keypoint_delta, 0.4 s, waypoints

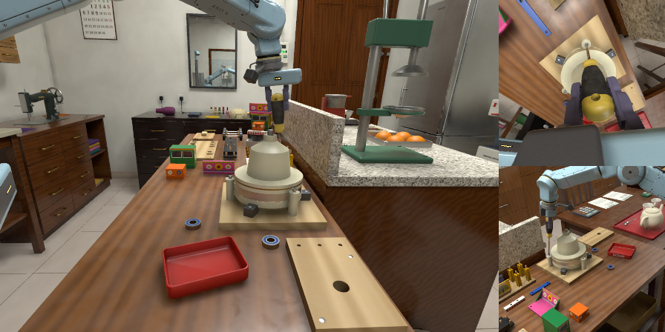R 62 61 707, 14 99 6, 94 -11 -33, 31. Base. Camera 312, 1 31 95, 100 -2 0

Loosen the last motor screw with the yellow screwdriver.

R501505483532497476471502531 B500500500
